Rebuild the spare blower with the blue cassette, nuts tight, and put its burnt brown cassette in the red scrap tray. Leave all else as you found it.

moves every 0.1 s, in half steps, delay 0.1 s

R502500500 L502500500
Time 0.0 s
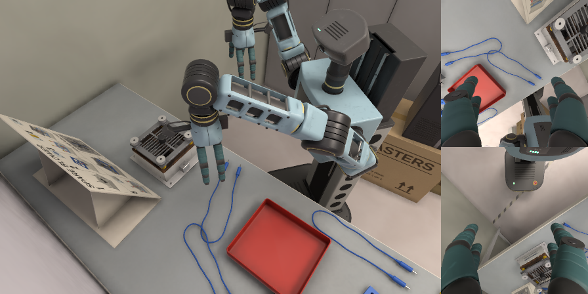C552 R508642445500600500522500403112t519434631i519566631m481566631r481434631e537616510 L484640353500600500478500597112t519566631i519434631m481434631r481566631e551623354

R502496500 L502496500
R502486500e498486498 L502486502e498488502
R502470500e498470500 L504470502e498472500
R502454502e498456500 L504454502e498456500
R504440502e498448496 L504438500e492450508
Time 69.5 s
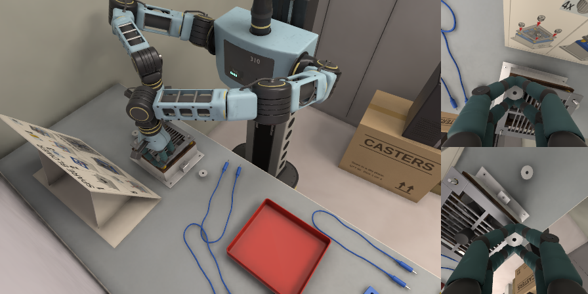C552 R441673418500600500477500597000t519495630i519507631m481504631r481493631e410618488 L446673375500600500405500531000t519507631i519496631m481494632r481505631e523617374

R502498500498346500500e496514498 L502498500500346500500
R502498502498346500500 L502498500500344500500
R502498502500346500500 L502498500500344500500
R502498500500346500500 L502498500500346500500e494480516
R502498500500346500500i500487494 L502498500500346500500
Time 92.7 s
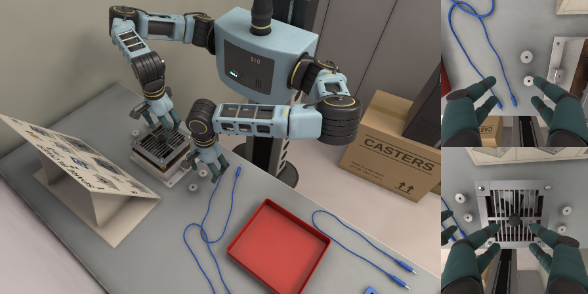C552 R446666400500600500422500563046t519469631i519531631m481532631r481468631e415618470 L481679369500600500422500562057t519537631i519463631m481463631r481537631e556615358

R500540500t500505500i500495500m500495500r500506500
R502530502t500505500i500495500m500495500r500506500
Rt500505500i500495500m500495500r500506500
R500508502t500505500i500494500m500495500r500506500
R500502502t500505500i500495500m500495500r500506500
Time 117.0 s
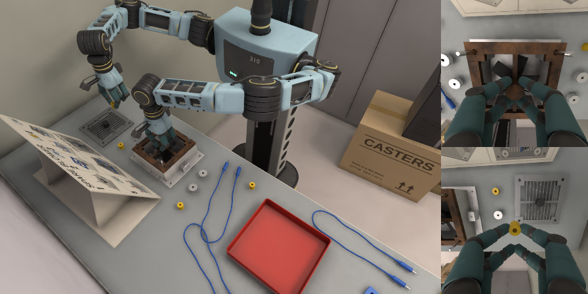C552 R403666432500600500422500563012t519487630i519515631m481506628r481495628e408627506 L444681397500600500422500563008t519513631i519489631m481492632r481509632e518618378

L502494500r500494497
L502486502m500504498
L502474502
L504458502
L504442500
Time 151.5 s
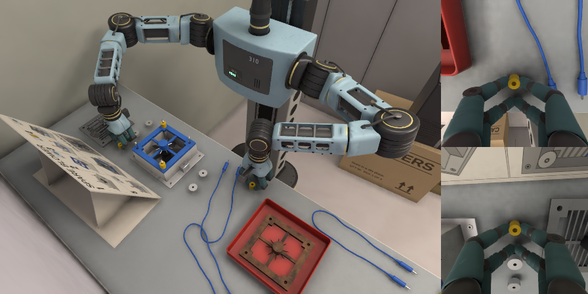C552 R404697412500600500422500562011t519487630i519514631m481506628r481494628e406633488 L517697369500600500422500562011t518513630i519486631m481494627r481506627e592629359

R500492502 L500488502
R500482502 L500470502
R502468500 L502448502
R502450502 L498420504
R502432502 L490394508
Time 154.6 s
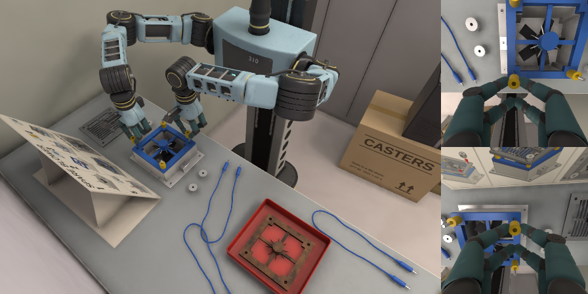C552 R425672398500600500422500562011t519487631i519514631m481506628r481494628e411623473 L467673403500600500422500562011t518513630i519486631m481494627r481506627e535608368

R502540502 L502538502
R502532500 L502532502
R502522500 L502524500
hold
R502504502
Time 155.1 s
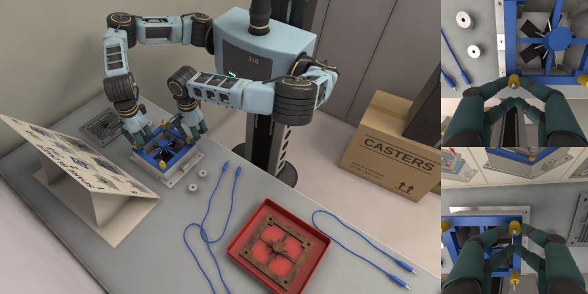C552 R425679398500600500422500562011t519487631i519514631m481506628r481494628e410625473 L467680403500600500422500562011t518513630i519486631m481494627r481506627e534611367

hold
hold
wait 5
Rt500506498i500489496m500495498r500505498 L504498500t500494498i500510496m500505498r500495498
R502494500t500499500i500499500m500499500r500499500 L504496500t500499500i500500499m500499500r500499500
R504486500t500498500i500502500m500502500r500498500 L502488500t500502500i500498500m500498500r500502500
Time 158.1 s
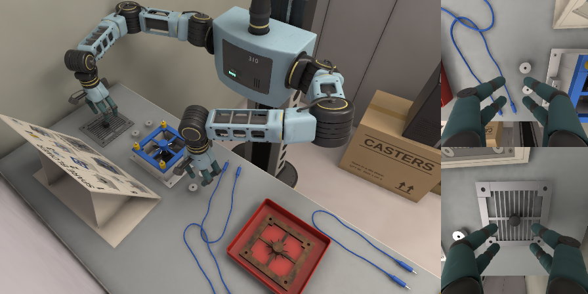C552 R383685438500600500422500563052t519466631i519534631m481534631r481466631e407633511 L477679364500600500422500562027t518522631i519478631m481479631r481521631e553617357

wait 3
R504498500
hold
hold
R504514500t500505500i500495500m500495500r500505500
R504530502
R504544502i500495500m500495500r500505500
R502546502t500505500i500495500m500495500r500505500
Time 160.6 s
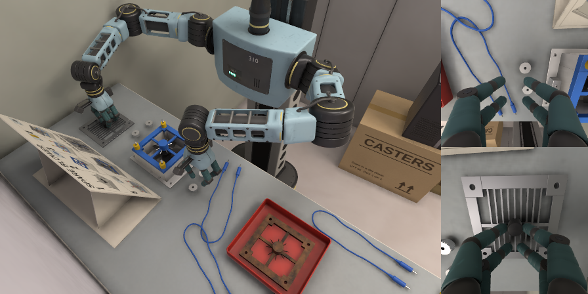C552 R384695438500600500422500563022t519481631i519520631m481511631r481489631e407636511 L477679364500600500422500562027t518522631i519478631m481479631r481521631e553617357

Rm500495500r500505500
Rt500505499i500494498m500495498r500505498
Rt500513495i500481493m500485491r500516491
Rt500519491i500471486m500475483r500526483
Rt500520490i500468484m500473481r500528481
Rm500473482
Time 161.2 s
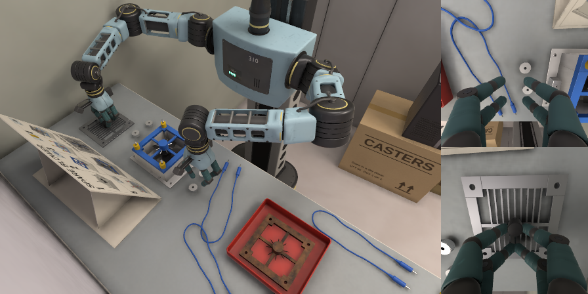C552 R384695438500600500422500563018t519484630i519518631m481506630r481495630e407636511 L477679364500600500422500562027t518522631i519478631m481479631r481521631e553617357

Rt500519491
hold
R502494500
R502486502
R502472500
R504452502
R506428500e502476498
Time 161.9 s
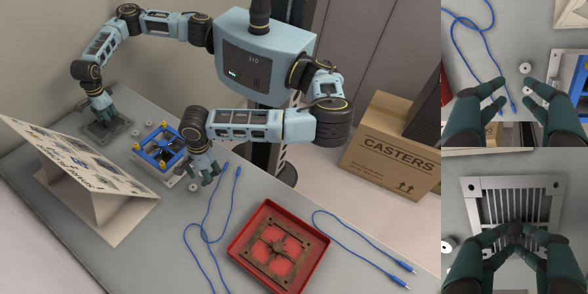C552 R383694438500600500422500563017t519485630i519518631m481505630r481495630e407636511 L477679364500600500422500562027t518522631i519478631m481479631r481521631e553617357

R512404496
R526386486
R550380471
R576392455
R599418441
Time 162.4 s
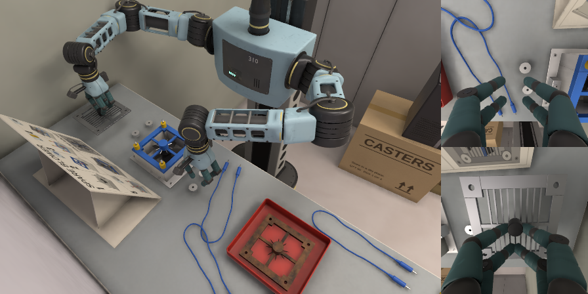C552 R387675436500600500422500563017t519485630i519518631m481505630r481495630e407630510 L477679364500600500422500562027t518522631i519478631m481479631r481521631e553617358

R617448431
R629474425e499470430
R633488423e503470424
R635496423e507470416
R635498423e511474410
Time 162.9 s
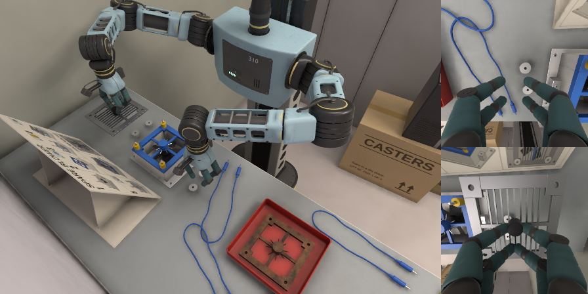C552 R409665423499600500422499563017t519485630i519518631m481505630r481495630e407624498 L477679364500600500422500562027t518522631i519478631m481479631r481521631e553617358

R635498421e517476402
R631500425i500468483e523478400
R621502431e529480404
R605506441
R585508453
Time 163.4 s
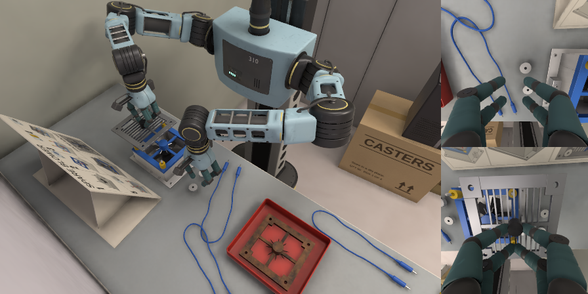C552 R435665407499600501422499563017t519485630i519518631m481505630r481495630e411618479 L477680364500600500422500562027t518522631i519478631m481479631r481521631e553617358

R562508467
R536506482
hold
hold
hold
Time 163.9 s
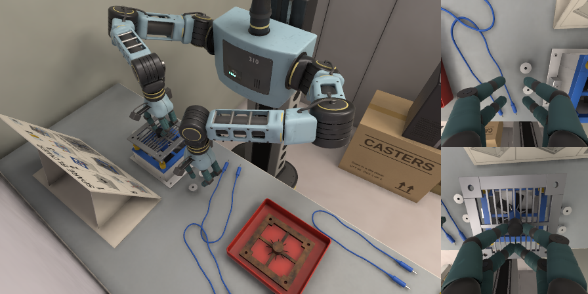C552 R446666400500600500422499563017t519485630i519518631m481505630r481495630e414617469 L477680364500600500422500562027t518522631i519478631m481479631r481521631e553617358

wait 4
R500498504
hold
hold
hold
R502506500500502502500
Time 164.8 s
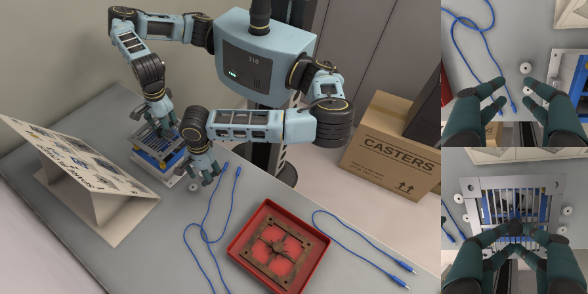C552 R446666400500600500422500563017t519485630i519518631m481505630r481495630e414617470 L477679364500600500422500562027t518522631i519478631m481479631r481521631e553617358

R504514500502504502500
R504518500
R502516502502502502500
R500514502
R500514502
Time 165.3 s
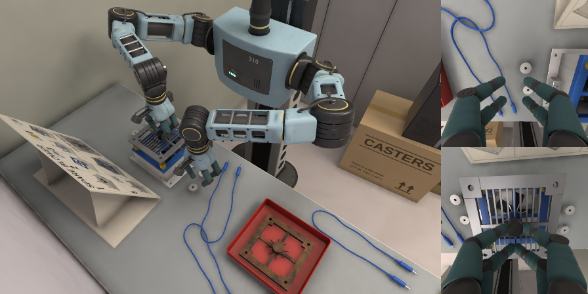C552 R446669400499600502423498564017t519485630i519518631m481505630r481495630e414618469 L477680364500600500422500562027t518522631i519478631m481479631r481521631e553617358

R502518502
R502520502t500518492i500468482
R502520502
R502516502
hold
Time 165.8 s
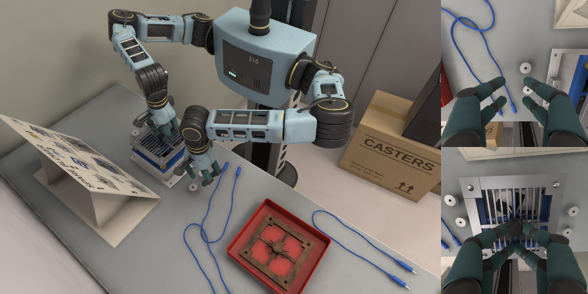C552 R446673400499600502423498564017t519485630i519518631m481505630r481495630e414620468 L477680364500600500422500562027t518522631i519478631m481479631r481521631e553617358

hold
R500500502
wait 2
Rt500509497i500483493m500486493r500515492
R502496502t500501500i500501500m500499500r500499500 L502498502
R502486502t500498500i500502500m500502500r500498500 L502492502
R500476504t500496500i500504500m500504500r500496500 L502482502e498488504
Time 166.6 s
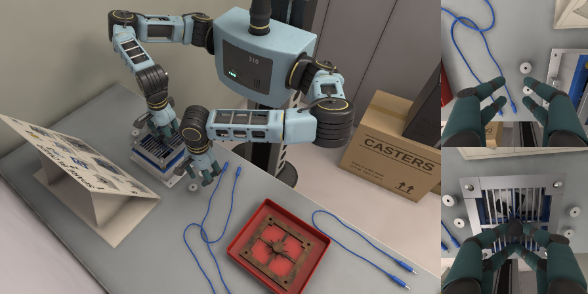C552 R446674400499600502423498564019t519484630i519519631m481506630r481495630e414620468 L477679364500600500422500562027t518522631i519478631m481479631r481521631e553617358

R492462514t500493500i500506500m500513500r500488500 L500472502
R480456532498498500500t500492500i500506500m500513500r500487500 L498466502
R459462562t500497500i500502500m500512500r500488500 L482472502
R439474591t500501500i500498500m500507500r500493500 L468484500
R423488609 L460502500
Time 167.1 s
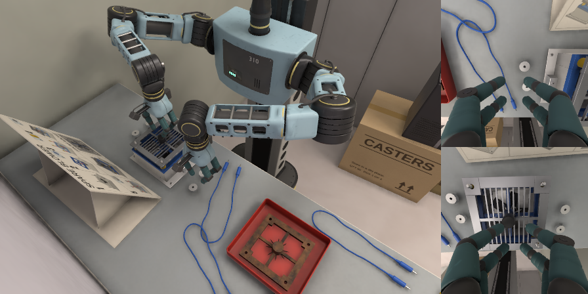C552 R444668404499600500423499564033t519476631i519525631m481518630r481482631e412618473 L476675364500600500422499562027t518522631i519478631m481479631r481521631e553615358

R417498617i500497500m500502501e473524632 L460518500
R421518615502498498500e483530630 L470532500
R427542609 L482542500
R445572587 L492546500
R461592562 L496544500
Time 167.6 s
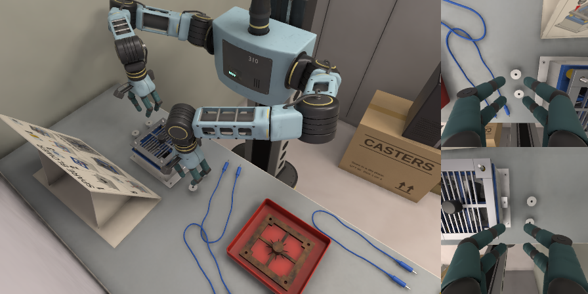C552 R428669426500600500423500563027t519479631i519522631m481522631r481478631e407623499 L469678364500600501422500562027t518522631i519478631m481479631r481521631e546617360

R478594536502498500500t500499501 L500540500
R490578520 L500532500
R498550510
R500524504
R502508502
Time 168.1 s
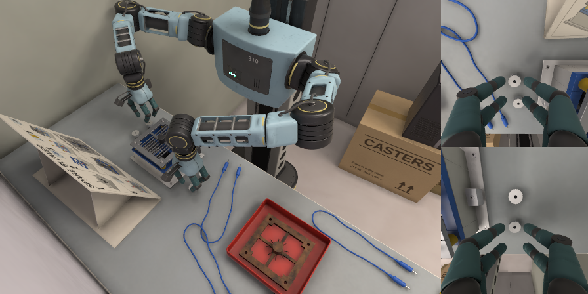C552 R422685434500600500422500562028t519478631i519522631m481522631r481478631e407631509 L468686364500600500422500562027t518522631i519478631m481479631r481521631e544620359

hold
hold
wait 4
R504498498
hold
hold
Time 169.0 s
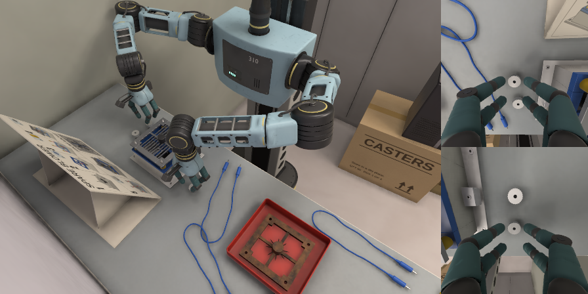C552 R422686434500600500422500562028t519478631i519522631m481522631r481478631e407632509 L468686364500600500422500562027t518522631i519478631m481479631r481521631e544620359

hold
hold
R502516502t500506500i500495500m500495500r500504500 L504516500t500494499i500504500m500504500r500496500
R500532502 L504532500
R500546502t500506500m500495500r500504500 L504546500i500504500
R500546502t500506500i500495500m500495500r500504500 L502548500t500496500i500504500m500504500r500496500
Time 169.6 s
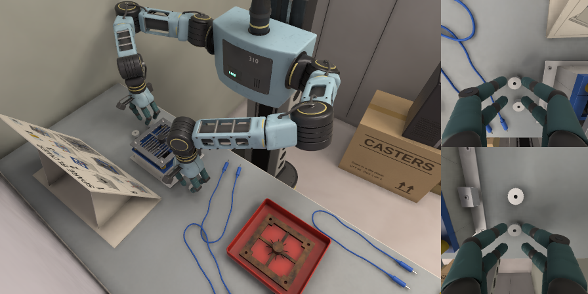C552 R422689434500600501422500562020t519482632i519518631m481519631r481481631e407632509 L468689364500600500422500562020t518517631i519481631m481482631r481519631e544621359

R502540502t500506500i500495500m500495500r500504500 L502542502t500496500i500504500m500504500r500496500
R502528502t500506499i500495500m500495500r500504500 L502530502i500504500
R504516502t500506499i500495500m500495500r500504500 Lt500496500i500504500m500504500r500496500
Rt500506500i500495500m500495500r500504500 Lt500496500i500504500m500504500r500496500
Ri500495500m500495500r500504500 Lt500496500i500504500
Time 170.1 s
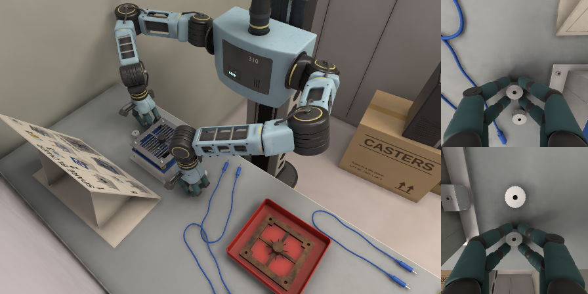C552 R422696435500600501422500562005t519491631i519512631m481512631r481486631e407635509 L468696364500600500422500562009t518512631i519486631m481486631r481514631e543624358

Rt500504500i500495500m500495500r500504500 Lt500496500i500504500m500504500r500496500
Ri500495500m500494500r500504500 Lt500496500i500504500m500504500r500496500
Ri500495500r500504500 Lt500496500i500504500r500496500
Rr500504501 Lt500496500i500502500m500504500r500496500
Rt500504499i500495498m500495498r500503499 Li500498500m500504500r500496500
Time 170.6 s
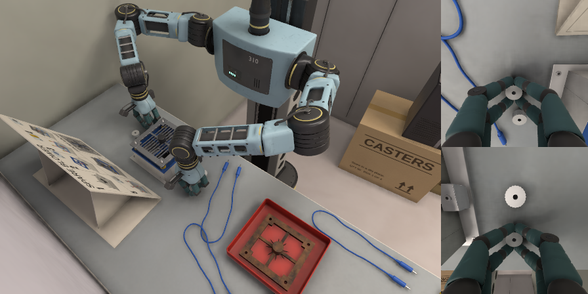C552 R422696435500600500422500562000t519494631i519508632m481507632r481491631e407635509 L468696364500600500422500562000t518506631i519491631m481491631r481509631e543624358

Rt500506497i500493496m500493496r500505497 L502500500i500498500m500504500r500496500
Lt500498499i500504499m500503499r500497499
R502498500t499506497i500492496m500493496r500506497 L502498500t500496498i500509497m500506497r500494497
R502494500 L502494500i500508497m500505497r500495497
R502486500m500494498 L502486500t500497499i500506498m500504498r500496498
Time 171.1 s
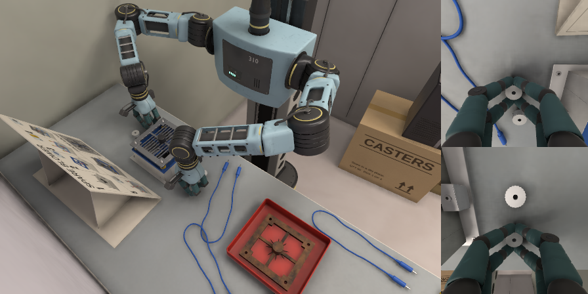C552 R422696435500600500422500562000t519495631i519507631m481505630r481492630e407635509 L468696364500600500422500562000t518505631i519492631m481493631r481506631e543625358

R502474500 L504474502
R502460502498496500500 L504462502500494500500
R502448502500488500500 L504448502500482500500e500470508
R504440500500466500500 L502438502500452500500
R504434498500436500500e502474494 L500432502500414500500
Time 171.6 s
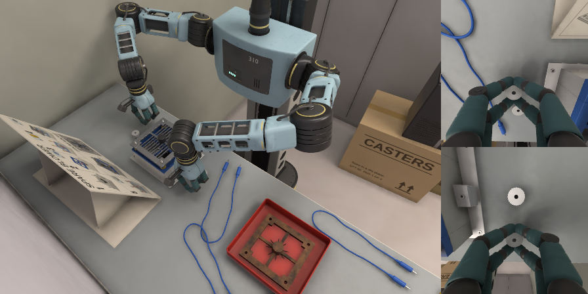C552 R422690435500600500420500559000t519495631i519507631m481505631r481492630e407634510 L468690364500600500418500558000t518505631i519492631m481493631r481506630e544622358

R506432498500412500500 L496432502500380500500t500496498i500506498m500505498r500496498
R508430496500398500500 L494432504500362500500i500507498r500495498
R512432494500392500500 L490432506500354500500i500507497m500506498
R516434490500390500500 L486432510500352500500t500496498
R520438484500390500500 L480438512502352500500e474456532
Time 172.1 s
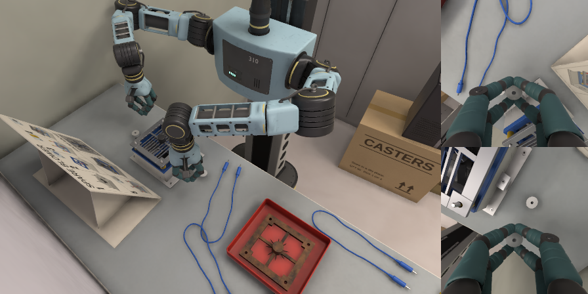C552 R423676434500600500400500500000t519495631i519507631m481505631r481492630e407629509 L467676365500600500403500477000t518505631i519492631m481493631r481506630e544613362

R528444478500390502500 L470444518502352500500
R536456472500390500500e499476454 L460456522502352500500
R544470464500390500500 L452470527500352500500
R550484459500390500500 L446484529500352500500
R554494457500390500500 L442494531500352500500
